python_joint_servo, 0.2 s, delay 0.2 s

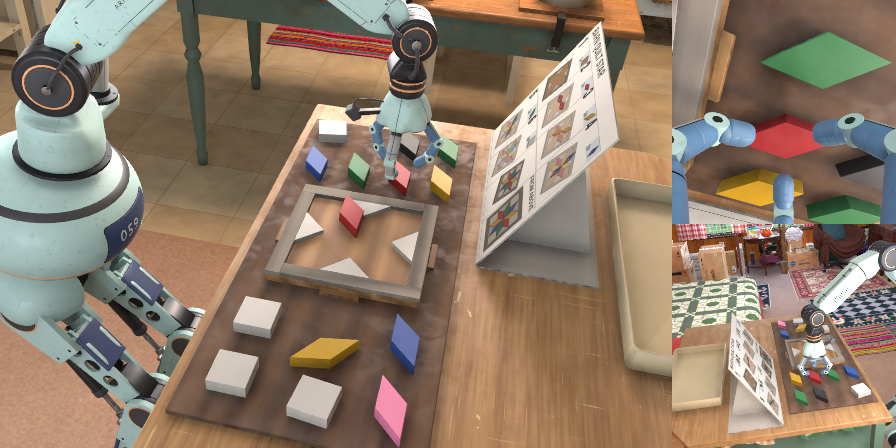R joints -14 31 86 -3 54 -67, 524 130 44, 0 0 -100, 13 99 0, 52, tips 0 -33 134, 29 17 135, -30 17 136. Torso joints 226. Base. Camera 639 -948 750, -16 77 -62, 97 23 4
arm.servo_j([-0.240, 0.542, 1.495, -0.056, 0.938, -1.174])
arm.gripper.move(0.052)
arm.move_thumb(0.000, -0.033, 0.134)
arm.move_index(0.029, 0.017, 0.135)
arm.move_middle(-0.030, 0.017, 0.136)
torso.move(0.226)
base.move(0.000, 0.000, 0.000)

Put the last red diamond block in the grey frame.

arm.servo_j([-0.241, 0.547, 1.496, -0.058, 0.930, -1.171])
arm.move_thumb(0.000, -0.034, 0.134)
arm.move_index(0.030, 0.017, 0.135)
